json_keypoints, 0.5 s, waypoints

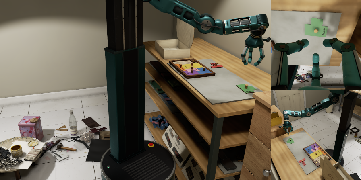R 462 432 174, 0 0 -100, 62 -78 0, 40, tips 0 -28 152, 24 14 152, -24 14 153. Base. Camera 1185 -946 675, -71 56 -42, 62 79 -1
{"arm": {"points": [461.3, 432.2, 293.5, 443.1, 455.7, 173.5, 480.2, 408.8, 173.6], "thumb": [0.0, -28.4, 152.0], "index": [24.2, 14.0, 152.3], "middle": [-24.4, 14.1, 152.6]}, "base": [0.0, 0.0, 0.000]}

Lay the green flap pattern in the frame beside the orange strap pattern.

{"arm": {"points": [462.2, 432.6, 177.0, 443.8, 456.2, 57.0, 481.1, 409.1, 57.1], "thumb": [0.0, -29.0, 152.4], "index": [24.6, 14.1, 152.2], "middle": [-23.7, 13.4, 152.6]}, "base": [0.1, 0.0, 0.000]}
